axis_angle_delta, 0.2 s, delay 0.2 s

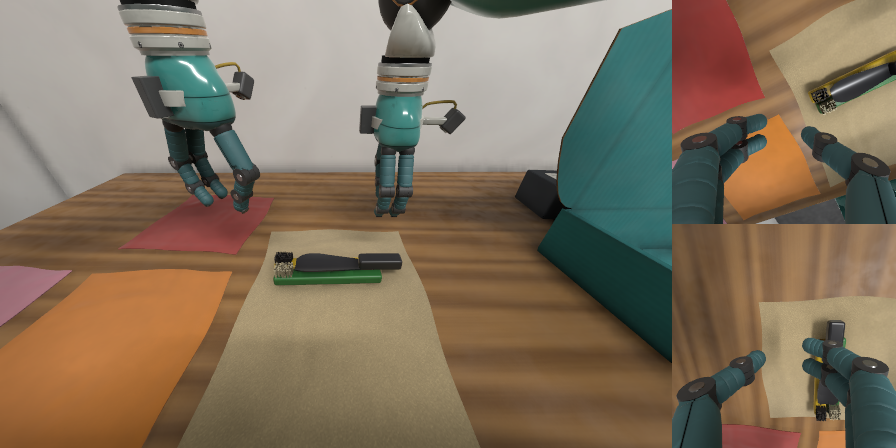R 519 -76 897, 7 0 -100, -100 -2 -7, 36, tips 0 -27 145, 12 26 147, -12 26 147. L 461 144 930, 8 0 -100, -47 -88 -4, 34, tips 0 26 145, 12 -25 146, -12 -25 147. Base. Head 0 33. Camera 197 0 1058, 84 0 -55, 0 -100 0

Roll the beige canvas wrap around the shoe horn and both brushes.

right position: 0.2 0.0 -0.1; rotation: 0.07 0.69 -0.72 0.3; gripper: 2.4; thumb: 0.0 0.5 -0.1; index: 0.0 -0.4 -0.1; middle: 0.0 -0.4 -0.1
left position: 0.7 -0.4 -0.3; rotation: -0.06 0.02 1.00 10.8; gripper: 1.9; thumb: 0.0 -0.7 -0.2; index: 0.0 0.6 -0.1; middle: 0.0 0.6 -0.1
base: 0.0 0.0 0.0
head: 0.1 0.0
